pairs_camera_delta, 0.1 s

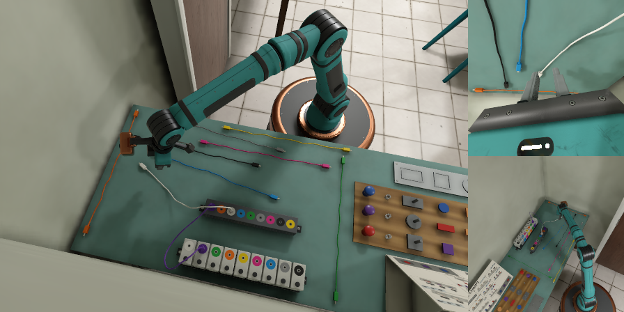R -259 22 986, -30 45 84, 19 89 -41, 28. Camera 1002, 2 -42 -91

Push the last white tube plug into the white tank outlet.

position x=-48 y=-6 z=+12 rotation rx=+0.1 ry=+8.0 rz=+29.3
